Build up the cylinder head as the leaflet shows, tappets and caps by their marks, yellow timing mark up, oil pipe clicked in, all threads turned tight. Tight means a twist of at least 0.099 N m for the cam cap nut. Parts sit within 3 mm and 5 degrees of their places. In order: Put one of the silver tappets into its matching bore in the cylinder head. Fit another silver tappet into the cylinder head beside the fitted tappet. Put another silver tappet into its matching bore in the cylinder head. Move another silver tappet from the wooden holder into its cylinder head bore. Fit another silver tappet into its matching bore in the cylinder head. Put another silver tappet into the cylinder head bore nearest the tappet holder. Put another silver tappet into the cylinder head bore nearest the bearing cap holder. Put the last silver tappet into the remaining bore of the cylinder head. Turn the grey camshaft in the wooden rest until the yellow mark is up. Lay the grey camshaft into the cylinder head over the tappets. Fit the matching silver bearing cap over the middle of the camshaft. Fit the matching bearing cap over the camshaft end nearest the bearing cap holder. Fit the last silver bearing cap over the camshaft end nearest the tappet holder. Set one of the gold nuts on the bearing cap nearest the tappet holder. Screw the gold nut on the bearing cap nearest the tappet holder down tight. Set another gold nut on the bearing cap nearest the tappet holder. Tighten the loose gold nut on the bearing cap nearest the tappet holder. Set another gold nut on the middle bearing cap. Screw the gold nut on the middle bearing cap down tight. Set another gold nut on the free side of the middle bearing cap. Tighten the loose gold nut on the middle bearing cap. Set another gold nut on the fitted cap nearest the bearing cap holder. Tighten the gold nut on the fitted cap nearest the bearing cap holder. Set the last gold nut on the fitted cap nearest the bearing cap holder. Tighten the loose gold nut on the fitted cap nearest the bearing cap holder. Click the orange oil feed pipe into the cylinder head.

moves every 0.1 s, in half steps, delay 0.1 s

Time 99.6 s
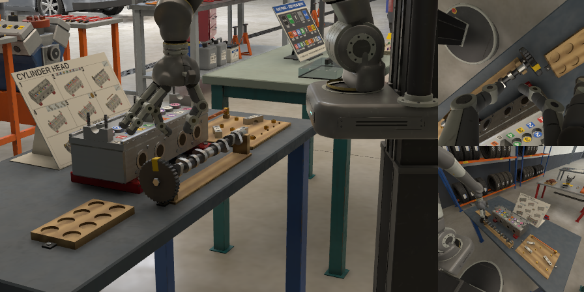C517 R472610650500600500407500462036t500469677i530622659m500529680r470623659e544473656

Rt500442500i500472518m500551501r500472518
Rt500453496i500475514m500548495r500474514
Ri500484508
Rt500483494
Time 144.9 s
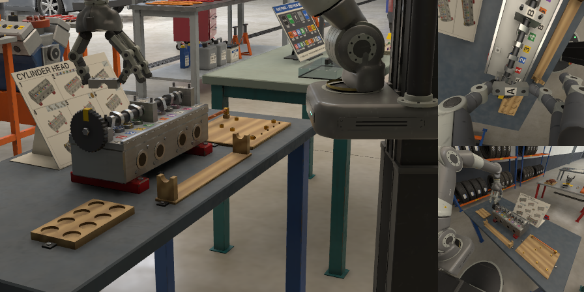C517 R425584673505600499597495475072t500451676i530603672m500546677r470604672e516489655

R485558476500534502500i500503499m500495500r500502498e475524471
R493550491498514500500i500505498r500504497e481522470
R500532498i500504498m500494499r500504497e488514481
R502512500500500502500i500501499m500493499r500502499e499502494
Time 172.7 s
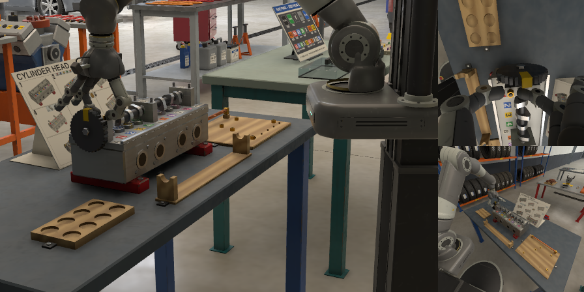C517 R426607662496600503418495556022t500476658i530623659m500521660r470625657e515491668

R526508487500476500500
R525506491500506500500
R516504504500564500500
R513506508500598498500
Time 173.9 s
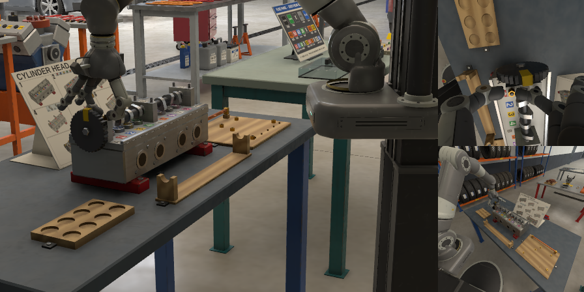C517 R426607661496600503417495556019t500476658i530623658m500519659r470625657e515490667

R520506498500538500500
R513504506500590500500
R516504504498606500500m500493498
R520504500498598498500m500491498
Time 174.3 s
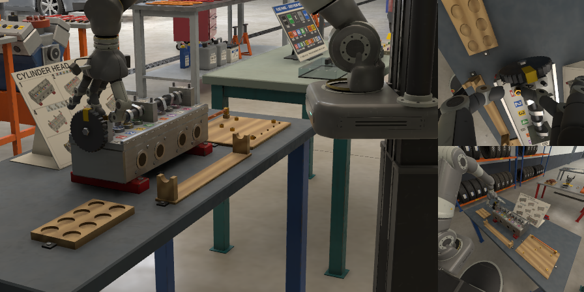C517 R429608661496600505441494581029t500476658i530623658m500529662r470625657e517488665

R505498513500536500500m500490497
R483492530500464500500m500493497
R475494523500422500500m500496498
R479500504500404500500m500499500
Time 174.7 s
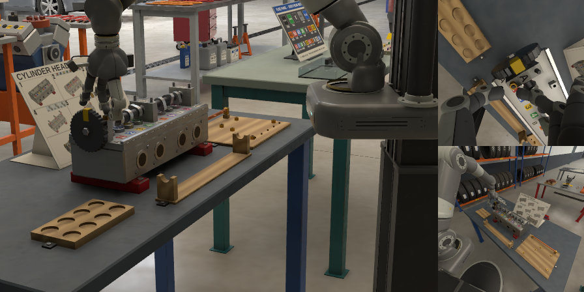C517 R429607665497600504447495585020t500476658i530623658m500519659r470625657e517489664

R487504490500398500500m500503501e496508536
R495506493500400500500e498508540
R500506502500430500500m500503501
R500502502500472500500
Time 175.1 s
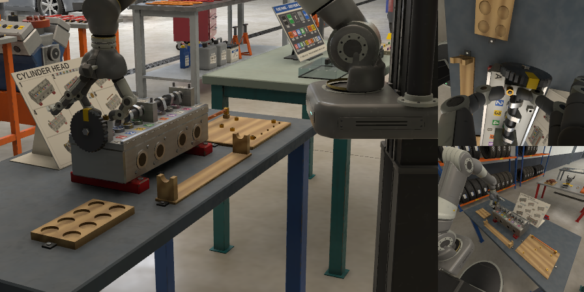C517 R426608664495600501404495526021t500476658i530623658m500521659r470625657e515491672

hold
hold
Rt500502500i500502498m500499500
Rt500506500m500495500
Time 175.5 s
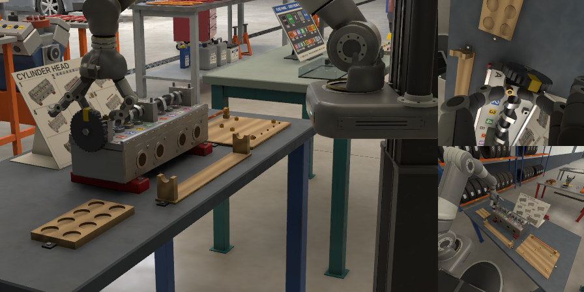C517 R426608664495600501402495520022t500476658i530623658m500521660r470625657e515491673

hold
Ri500502498m500495500
Rt500499500m500495500
Rm500495500
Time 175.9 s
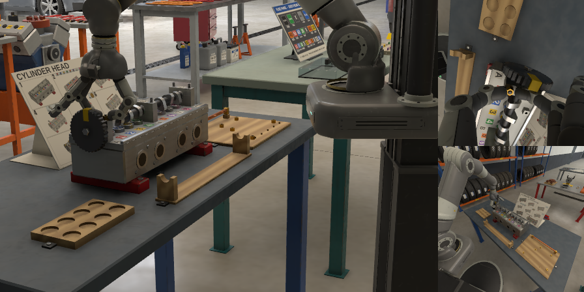C517 R426608664495600501402495520013t500481658i530622659m500516660r470625657e515491673

Rm500495500
Rt500501499m500499500
Rt500507496i500501499m500492495r500496503
Rt500512494i500497502m500484490r500493506
Rt500515492i500493505m500479486r500493506
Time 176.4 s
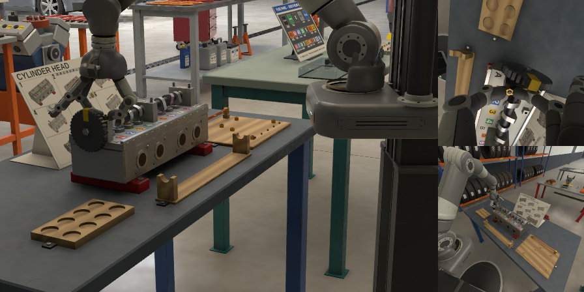C517 R426608664495600501402495520008t500481657i530621660m500512659r470623658e515491673

R500500500500520500500t500513493i500492506r500492506
R500500500500548500500t500514493i500495504m500479487r500492506
R500500500500564500500i500498501r500492506
R500500500500568502500r500492505
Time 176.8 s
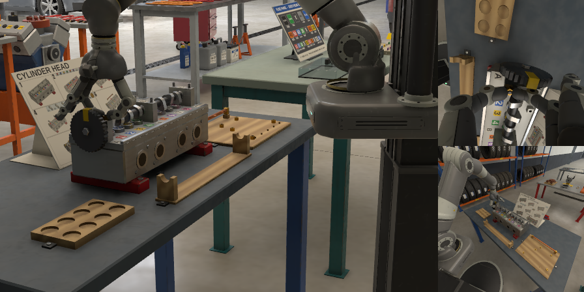C517 R426608664496600502407495537006t500482657i530609670m500512659r470615665e515491671

R500500500500568502500i500499500r500492505
R500500500500566500500i500495503r500492505
R500502500500552498500t500514492i500493504r500492505
R500502500500532500500i500493504r500492504
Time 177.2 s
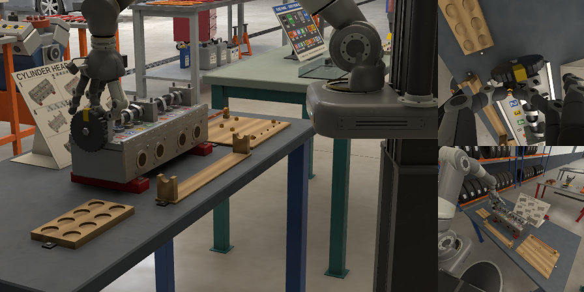C517 R427608664496600504438495579007t500482658i530608670m500512659r470606671e515490666

R500502502500514500500
Ri500496502
Rr500496501
hold
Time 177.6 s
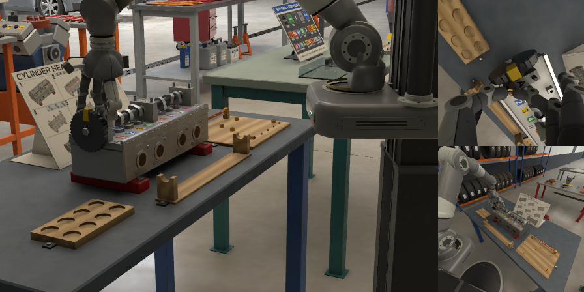C517 R426608664497600504450495587007t500482658i530600674m500512660r470597675e514491664

Rt500513493i500498501m500480487r500498501
R500502502500502500500t500506497i500499500m500490495r500501500
Rt500499500i500501500m500499500r500502499
R500500502t500498500m500502500
Rt500497500m500503500
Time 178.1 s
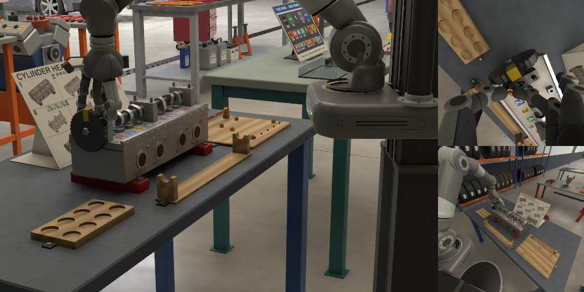C517 R426608664497600504451495587010t500480658i530600675m500513660r470596675e515491664

R502482502t500496500m500504500r500501500
R504456504500502500500t500494500i500509494m500509500r500510495
R521452532500518500500t500496500i500516489m500507500r500515491
R545466569500540500500t500499500i500517488r500516490
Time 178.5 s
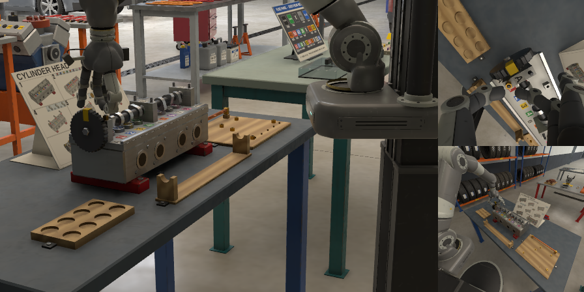C517 R427602665497600504454495588020t500476658i530604672m500519660r470601673e517489664

R560482595500552500500i500515489r500515490
R565494604500558498500i500511492r500510493
R567500604500560498500i500507494r500508494
R567502606500560500500i500504497r500507495e531484526
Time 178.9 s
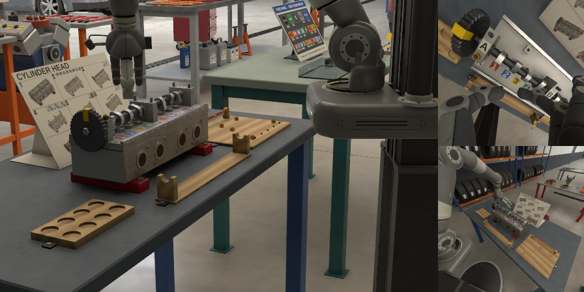C517 R441598687499600505493495600023t500476658i530622659m500522660r470618662e526482667

R566502608500560500500e527488527
R567504606500560498500r500504497e519492524
R567506604500560498500r500501499
R567506606500560498500
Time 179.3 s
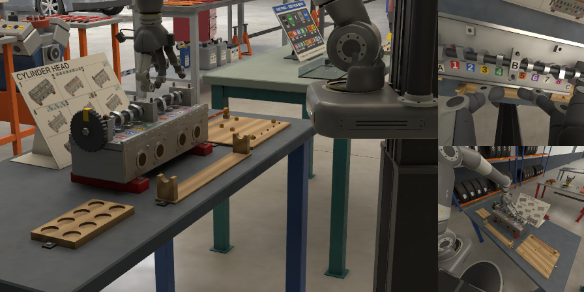C517 R456599710502600504540495592023t500476658i530625657m500522660r470625657e532479673

R566504608502560498500
R567506606502560500500
R567506606500558500500
R567504606500558500500
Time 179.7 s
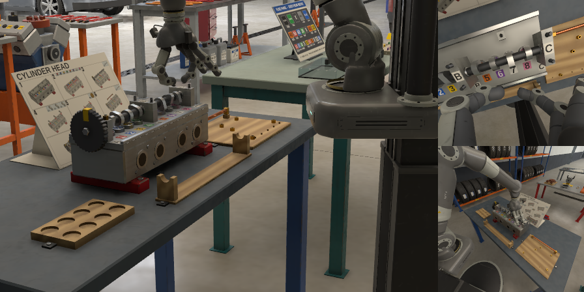C517 R471600734504600503577495563023t500476658i530625657m500522660r470625657e534479679

R566506608500560498500
R567508606502560498500
R562528597502556500500
R557556589500550500500
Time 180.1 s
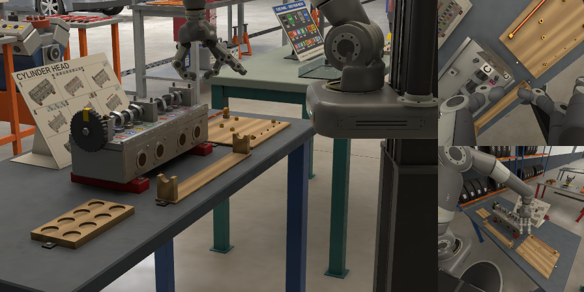C517 R487604761505600501598495517023t500476658i530625657m500522660r470625657e532484690

R549580580500544500500e477546564
R546590574502540500500
R546590572502540500500
R544592571502540500500
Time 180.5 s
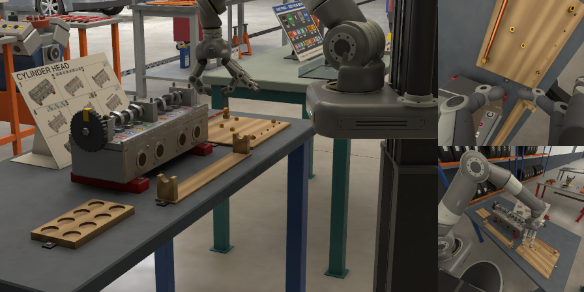C517 R497620776505600498599494487023t500476658i530625657m500522660r470625657e527493701

R543590569502538500500
R541584565502536500500
R533566550502530500500
R520546534504520500500
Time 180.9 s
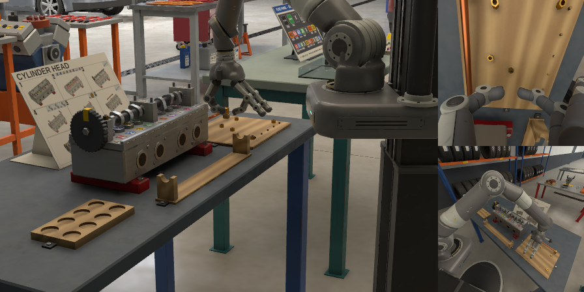C517 R507640791505600496591494459023t500476658i530625657m500522660r470625657e523509716

R510524519504510500500
hold
hold
R500500498
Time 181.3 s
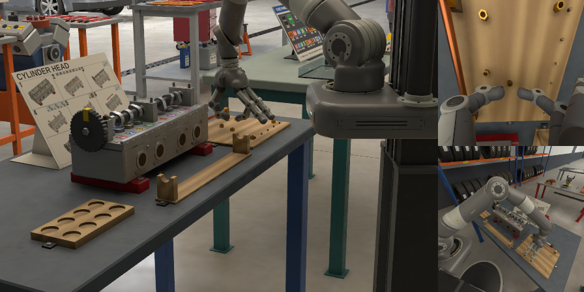C517 R509644795505600498588495452023t500476658i530625657m500522660r470625657e522514720

hold
hold
R500512500
R500528500
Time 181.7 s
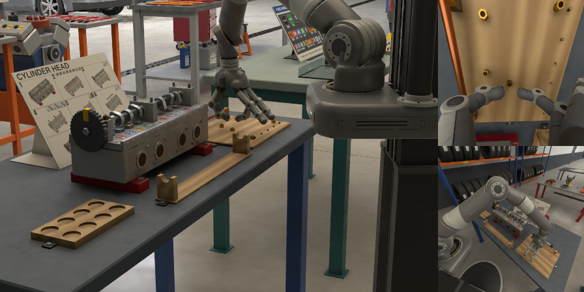C517 R509645794505600498588495453023t500476658i530625657m500522660r470625657e522515720

R500532502e502516514
R500528500
R500520500500498502500
R500516500
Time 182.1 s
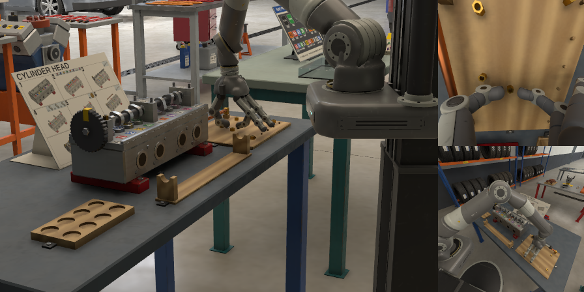C517 R509651795505600498588495453023t500476658i530625657m500522660r470625657e522518723

R500510500500500500500
hold
R500500498
hold
Rt500503501m500496500
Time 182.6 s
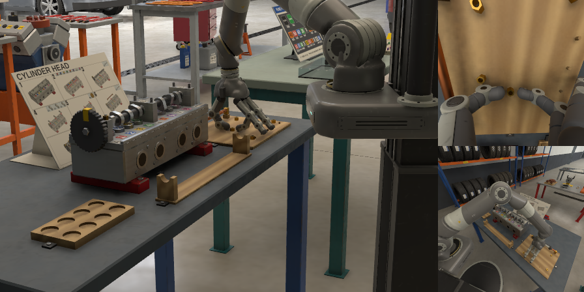C517 R509653795504600498588495453022t500476657i530625657m500522660r470625657e522519723

Rt500504500m500495500
Rt500504500m500495500
Rt500504500m500495500
Rm500495500
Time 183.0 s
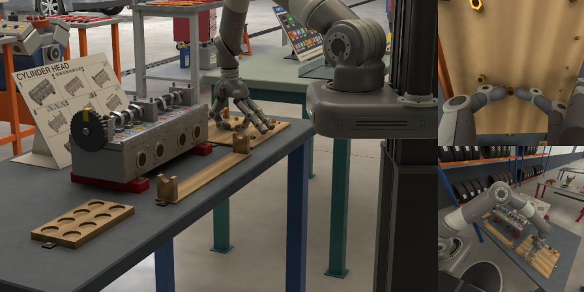C517 R509653795504600498588495453014t500480658i530625657m500517660r470625657e522519723

Rt500503500m500495500
Rt500499500m500499500
Rt500500499i500499501m500497498r500498502
Rt500502498i500496504m500495496r500493506
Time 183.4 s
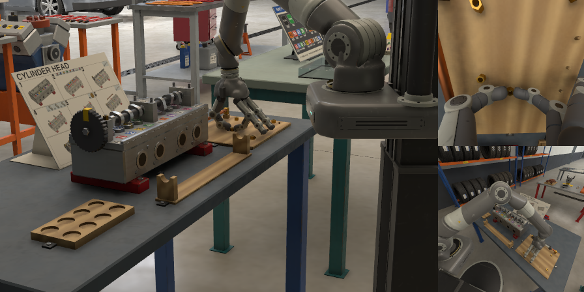C517 R509652795505600498588495453010t500481658i530625657m500515661r470625657e522519723

Rt500504498i500492507m500493496
Ri500491507m500494497r500493506
R500492500t500505498i500492506m500494498r500492506
R500480500i500492506r500492506
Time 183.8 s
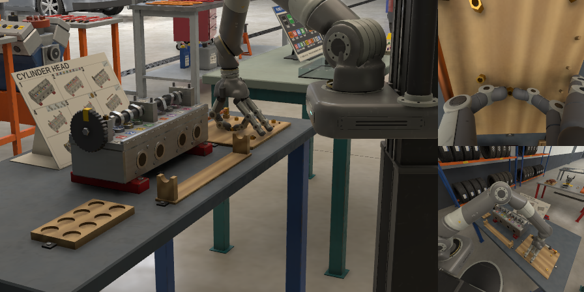C517 R509652795505600498588495453008t500481657i530616664m500513659r470618663e522519723

R498464498i500492505r500492506
R495450491i500492505m500493497r500492505
R479430472i500493504
R460418447i500492504r500497501
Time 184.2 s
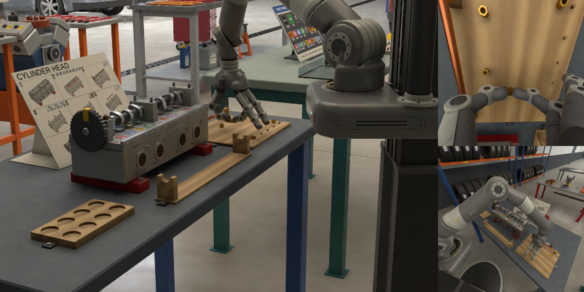C517 R508643793504600498588495453008t500482657i530607670m500513659r470607671e523514720

R447412432t500505498i500493504r500496502
R444414425i500493503r500494503
R444414425498502498500i500494503r500493504
R444414423e510448431
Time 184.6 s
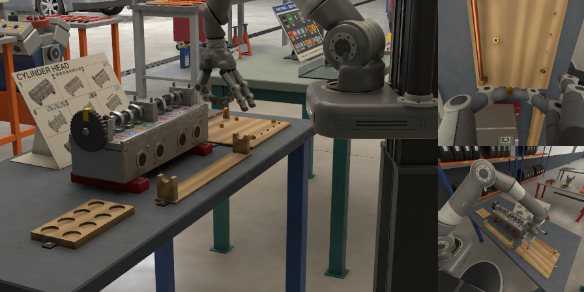C517 R496624778504600498588495453008t500482657i530598675m500513660r470602673e522500705

R442414423i500497501r500496502
R442416423
R437430416
R432450410498502500500
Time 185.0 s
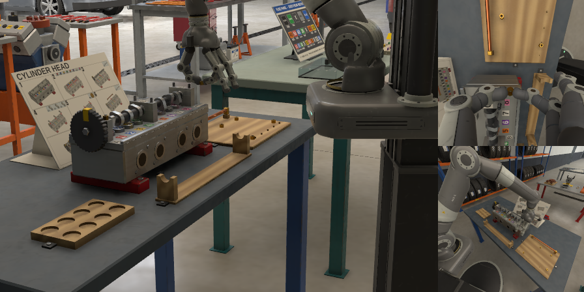C517 R484605761504600498588495452008t500482657i530595676m500513660r470597676e524489690

R426472403
R423490399r500498500
R423498399
R423500399
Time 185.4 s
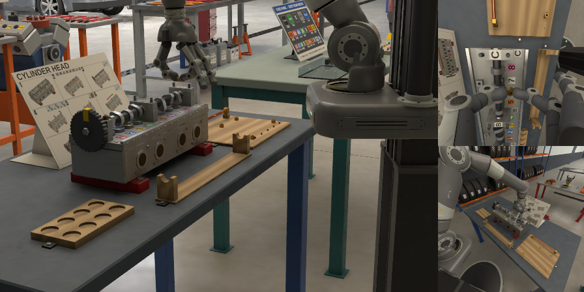C517 R467600739505600498587495451008t500482657i530595676m500513660r470595676e524486677

R423500399500502500500
R423500397e484508464
R423498397
R425498399
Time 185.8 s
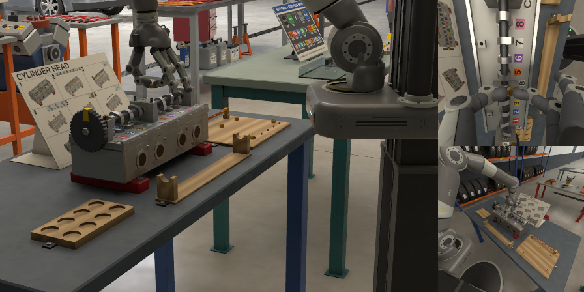C517 R450600716505600498587495450008t500482657i530595676m500513660r470595676e519487667

R423500397
R423500397
R425498399500502502500
R424498401
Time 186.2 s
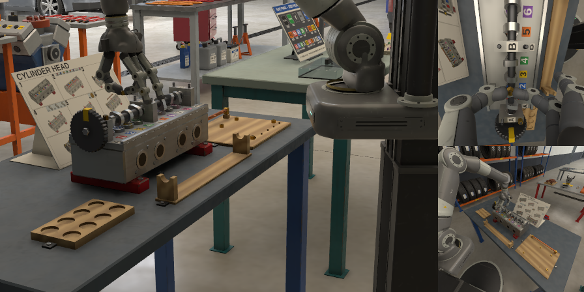C517 R432599693505600498587495450008t500482657i530595676m500513660r470595676e513492658

R426500403e461542451
R433502412498500500500e460550441
R455512437e471540454
R475520467500500502500e483526472
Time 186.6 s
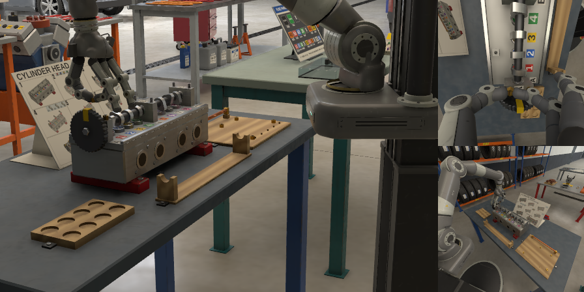C517 R417600672505600498586494449008t500482657i530595676m500513660r470595676e505501647

R491514491e493512487
Re500502496
hold
hold
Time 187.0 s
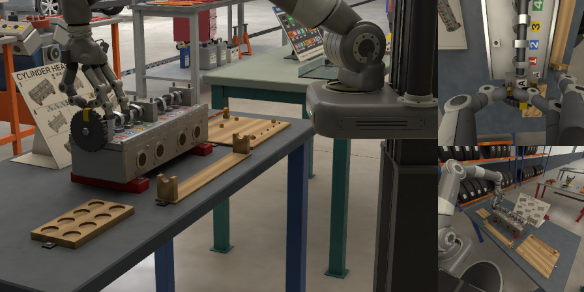C517 R415602670505600498586495449008t500482657i530595676m500513660r470595676e502505643

hold
R500510500500498500500
R500518500500494500500
R500518500
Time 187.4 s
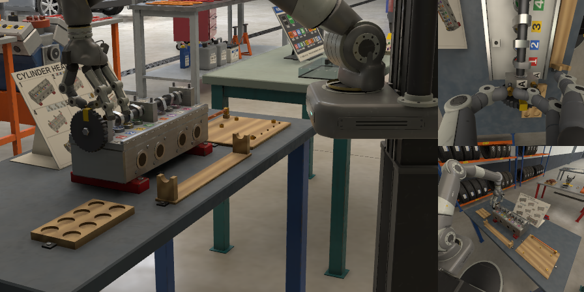C517 R415604670505600498587495450008t500482657i530595676m500513660r470595676e502505643

R500514500
R502512500
R502512500500504500500
R500508500500528500500e495516475
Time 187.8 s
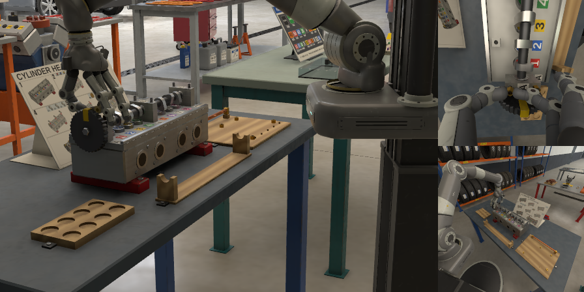C517 R415607670505600498587495451008t500482657i530595676m500513660r470595676e501506643

R500504500500548500500e491528453
R500502500500536500500
hold
hold
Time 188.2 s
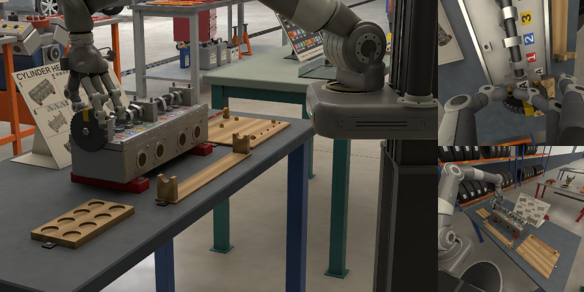C517 R415607670504600496572495431008t500482657i530595676m500513660r470595676e500510637

hold
Rt500503499m500494498e497506494
Rt500501499m500498499
Rt500499500m500501500e497508490
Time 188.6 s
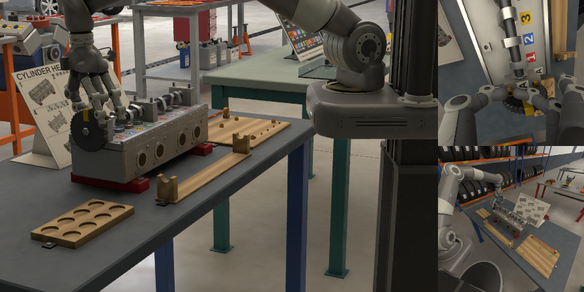C517 R415607670504600496573495431008t500482657i530595676m500513660r470595676e500510636

Rt500498500m500502500
Rt500496500m500503500
R500500500t500495500m500504500
Rt500494501i500514493m500507500r500514493
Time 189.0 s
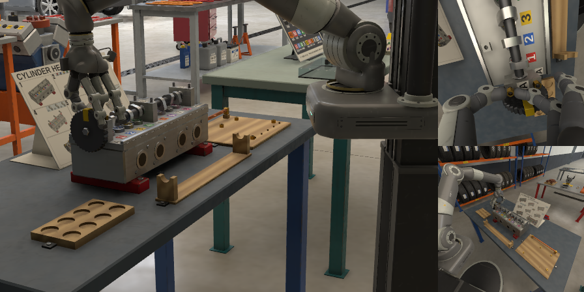C517 R415607670504600496573495431013t500480657i530595676m500516660r470595676e500511635

Rt500497501i500517491m500505500r500520489
Ri500521488r500517490
Ri500518488r500515489
R500498500500494500500i500513490r500512491
